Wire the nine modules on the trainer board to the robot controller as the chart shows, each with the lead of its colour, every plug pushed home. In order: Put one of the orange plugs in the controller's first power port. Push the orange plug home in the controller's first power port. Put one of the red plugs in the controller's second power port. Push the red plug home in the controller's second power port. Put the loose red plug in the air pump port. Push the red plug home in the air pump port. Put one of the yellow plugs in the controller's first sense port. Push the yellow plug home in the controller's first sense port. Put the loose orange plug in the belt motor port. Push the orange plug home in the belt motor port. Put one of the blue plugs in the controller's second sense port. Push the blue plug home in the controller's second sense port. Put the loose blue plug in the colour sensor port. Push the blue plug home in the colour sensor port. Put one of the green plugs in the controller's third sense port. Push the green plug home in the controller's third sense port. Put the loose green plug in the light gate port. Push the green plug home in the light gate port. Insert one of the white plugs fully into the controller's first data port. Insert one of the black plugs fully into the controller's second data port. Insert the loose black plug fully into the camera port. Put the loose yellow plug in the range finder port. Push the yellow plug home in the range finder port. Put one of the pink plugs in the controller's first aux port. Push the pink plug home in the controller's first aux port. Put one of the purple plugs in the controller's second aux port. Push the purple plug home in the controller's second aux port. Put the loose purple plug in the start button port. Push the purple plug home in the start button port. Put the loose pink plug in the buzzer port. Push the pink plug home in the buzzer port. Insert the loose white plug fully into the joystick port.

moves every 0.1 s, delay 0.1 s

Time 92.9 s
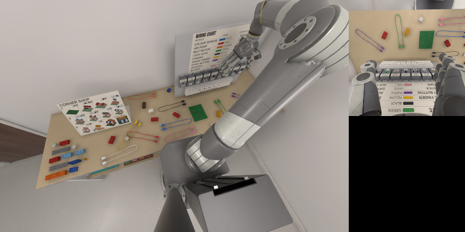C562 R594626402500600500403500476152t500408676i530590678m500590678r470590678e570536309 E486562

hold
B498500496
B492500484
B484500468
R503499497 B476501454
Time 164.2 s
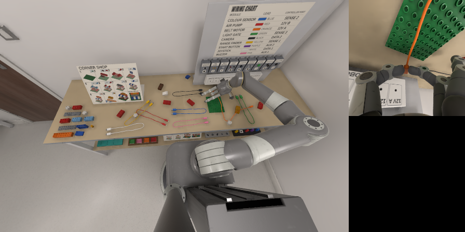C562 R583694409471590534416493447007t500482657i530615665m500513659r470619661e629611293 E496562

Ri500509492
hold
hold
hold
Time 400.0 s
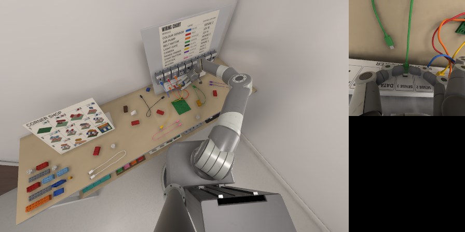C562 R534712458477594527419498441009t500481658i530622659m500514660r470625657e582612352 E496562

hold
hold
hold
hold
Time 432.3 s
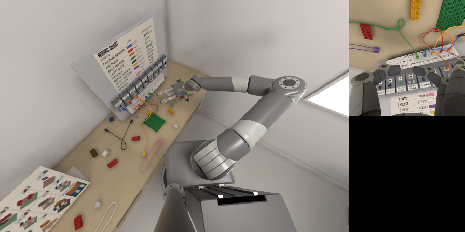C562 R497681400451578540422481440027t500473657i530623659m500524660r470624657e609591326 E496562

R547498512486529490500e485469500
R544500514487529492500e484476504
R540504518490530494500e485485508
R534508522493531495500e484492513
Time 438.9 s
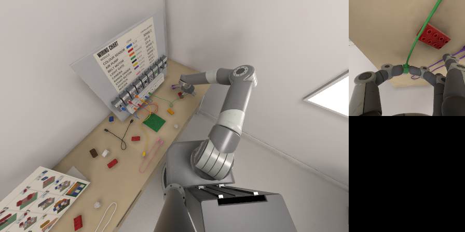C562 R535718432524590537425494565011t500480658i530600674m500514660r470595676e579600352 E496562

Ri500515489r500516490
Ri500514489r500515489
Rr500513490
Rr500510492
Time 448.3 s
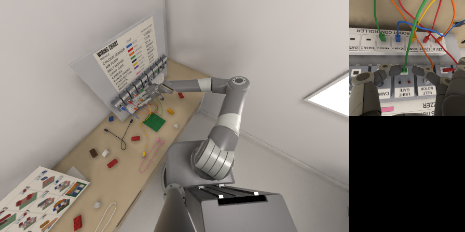C562 R439685402428561533453493412023t500475658i530625657m500522660r470625656e580617353 E496562

hold
hold
Rt500505500m500495500
hold
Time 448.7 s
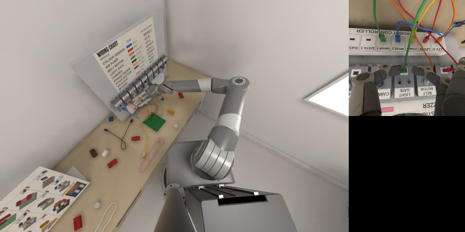C562 R439686402428561533453493412023t500476658i530625657m500522660r470625656e581617353 E496562

Rm500495500
Rt500503500m500496500
Rt500503500
Rt500503500
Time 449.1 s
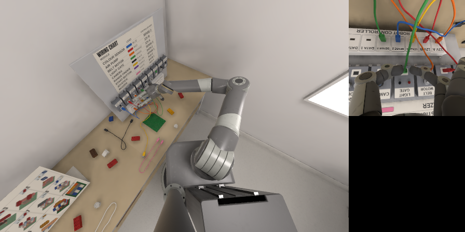C562 R439686402428561533453493412012t500480658i530625657m500515660r470625656e581617353 E496562

Rt500501499i500499501m500496498r500499501
Rt500501500i500499500m500499500r500499500
R499500501t500501499i500499501m500497499r500499501
R497500502t500500501i500501499m500501501r500501499
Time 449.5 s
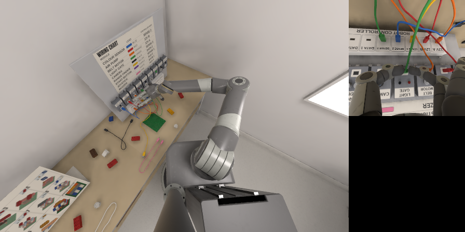C562 R439686402428561533453493412008t500482658i530623659m500513659r470623659e581617353 E496562

R496500502t500502501i500504497
R495500503t500501500i500502498
R493499504t500501500
R491499504t500500501
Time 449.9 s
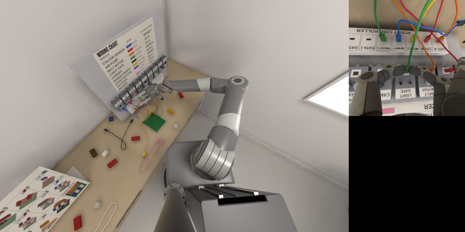C562 R438686403428561533453493412006t500484657i530624657m500513660r470623659e579617354 E496562

R489499504
R488499505t500499503
R489500505t500498504m500501501
Rt500497503m500499500
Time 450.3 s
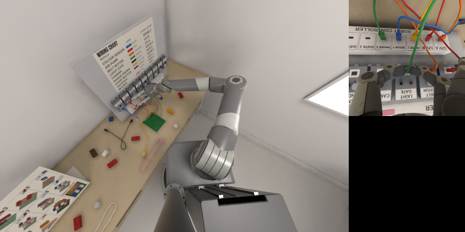C562 R436686404428561533453493412005t500486655i530625657m500514659r470623659e577617355 E496562

Rt500499502i500497503m500496499r500499500
R493499501t500501501i500493506m500492497r500496503
R497498499t500503500i500493506m500489495r500493506
R497499499i500492506m500490496r500494505
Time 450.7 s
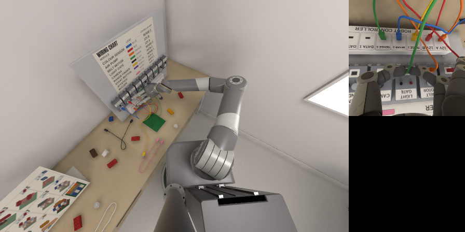C562 R436686404428561534453493412002t500486654i530620661m500512658r470617664e577617354 E496562

Rt500503500i500492506m500492496r500495504
R496499499t500502501i500492506m500495498r500495503
R497499500t500501502i500492505m500497499r500496503
Rt500500502i500493504m500498499r500499500
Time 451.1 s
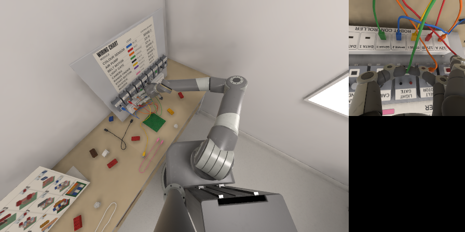C562 R437685404428561534453493412002t500486655i530611668m500511659r470608670e578617354 E496562

Ri500497502m500498500r500505496
R496500500t500499502i500499500m500499500r500507495
R496499499i500502499r500505496
R498498498t500496502i500507495m500503500r500514490
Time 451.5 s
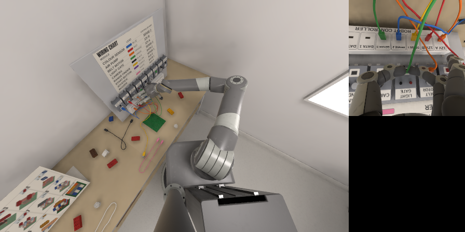C562 R437685404428561533453493412003t500486656i530606671m500512660r470607671e578617354 E496562

R502495496t500491503i500514490m500509500r500511492
R510488492t500489503i500515489m500512500r500517487
R519482487t500491500i500512491r500510491
R527475481r500505496
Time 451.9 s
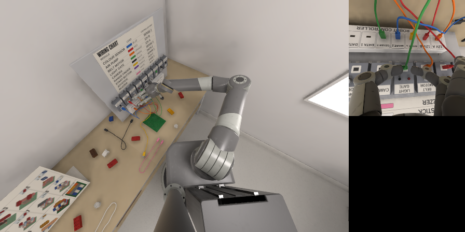C562 R440682401428561533453493412020t500477659i530621660m500521660r470620661e581615353 E496562

R528472475499498499500r500504496
R520474467498495498500t500499500e519465483
R507480459498492496500r500502498e507465489
R492489451497489494500e492465498
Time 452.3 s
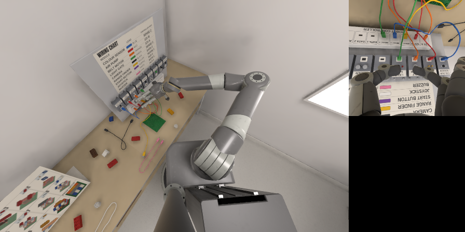C562 R450671388428563529457493410027t500474657i530624658m500524660r470624657e591603345 E496562

R479495445497486492500e477468507
R471499442497484491500e469471512
R469501440497483491500e462477515
R468501440497483491500e457482516
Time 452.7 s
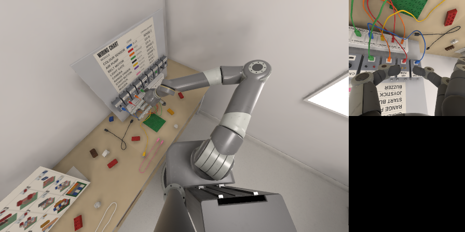C562 R441669364432572512476493403027t500474658i530623658m500524660r470624657e584590347 E496562

R468500440498483491500e453485516
R468501440499483490500e449487515
R469501440499483490500e444489513
R469501440500483491500e441491510
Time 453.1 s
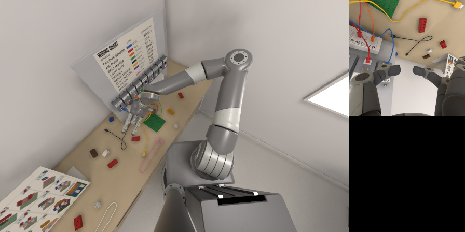C562 R427670337442581495500493400027t500474658i530623658m500524660r470624657e563582353 E496562

R469500441501483491500e437492506
R469500441501483491500e433493501
R469501441501484491500e431495496
R470501441502484492500e430497491
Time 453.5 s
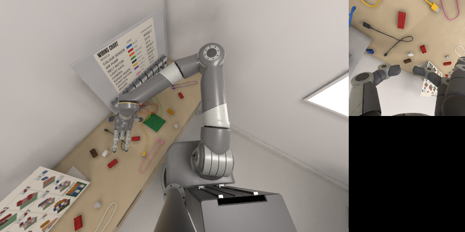C562 R414671310457589483525493403027t500474658i530623658m500524660r470624657e535578356 E496562

R472502440503484493500e432499487
R475505440502484495500e437503484
R477508439501485497500e442506481
R481510438500485499500e448510481
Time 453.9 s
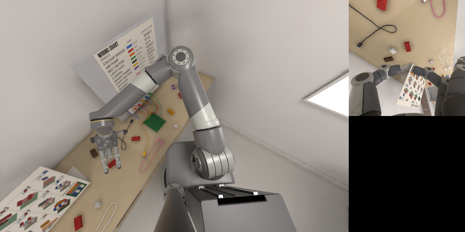C562 R402673284471593477547493412027t500474658i530623658m500524660r470624657e506578350 E496562

R484512437500485501500e452513480
R485513437499486502500e454514477
R485513437499486502500e456517476
R485514438499486502500e457519473
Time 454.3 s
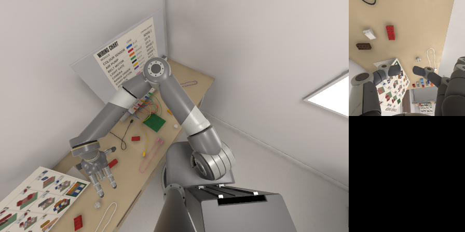C562 R395678255477593471566493425027t500474658i530623658m500524660r470624657e483583340 E496562

R485514438498486502500e458520469
R485513437498486502500e460519465
R485514437498486502500e462521462
R485514437498485502500e463524458
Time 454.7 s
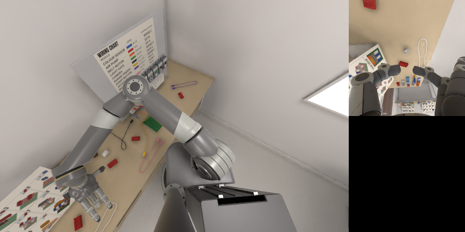C562 R389684227482592465581493441027t500474658i530623658m500524660r470624657e464591326 E496562

R485513438498486502500e467525457
R485513438498486501500e470525453
R484514437498486501500e473524448
R484514437498486502500e477523445
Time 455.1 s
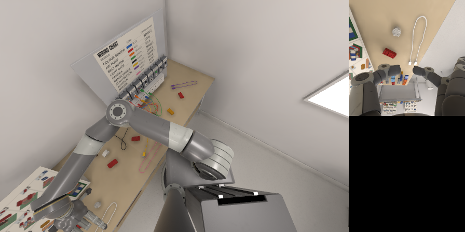C562 R382691199491591460592492461027t500474658i530623658m500524660r470624657e448602306 E496562

R485515439498487502500e482525444
R487518445498489502500e486528445
R488521454499491502500
R490522466499494502500
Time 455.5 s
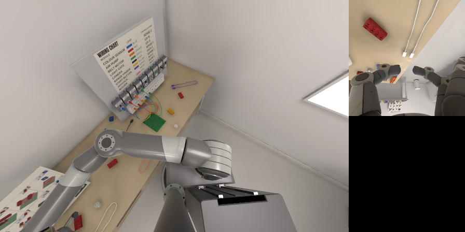C562 R377699173498590456598492480027t500474658i530623658m500524660r470624657e440613280 E496562

R494521478499497501500
R496517489
R497511496
R499505499
